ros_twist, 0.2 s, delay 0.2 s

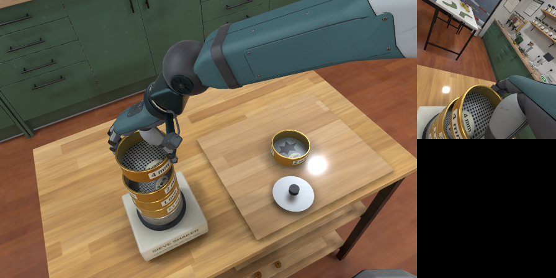R 584 558 287, 0 0 -100, 70 71 -1, 96, tips 15 -10 122, 21 108 121, 4 105 126. Base. Camera 184 601 763, 59 -27 -77, -49 -87 -7

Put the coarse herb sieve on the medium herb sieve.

twist: {linear: {x: 0.000, y: 0.000, z: 0.000}, angular: {x: 0.00, y: 0.00, z: 0.00}}
gripper: {position: 0.087}
thumb: {thumb_x: 0.000, thumb_y: 0.000, thumb_z: 0.000}
index: {index_x: 0.000, index_y: 0.000, index_z: 0.000}
middle: {middle_x: 0.000, middle_y: 0.000, middle_z: 0.000}
cmd_vel: {linear: {x: 0.000, y: 0.000}, angular: {z: 0.00}}
